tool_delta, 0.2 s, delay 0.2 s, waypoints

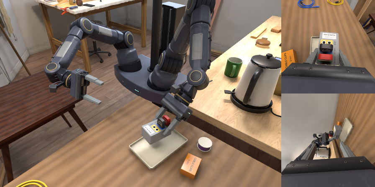R -159 465 630, 88 12 -46, -20 97 -13, 75. L 78 554 537, -60 70 -39, -54 0 84, 60. Camera 641, 0 60 80, 100 0 0

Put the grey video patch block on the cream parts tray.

R500500500500500500500 L477490513505497494490
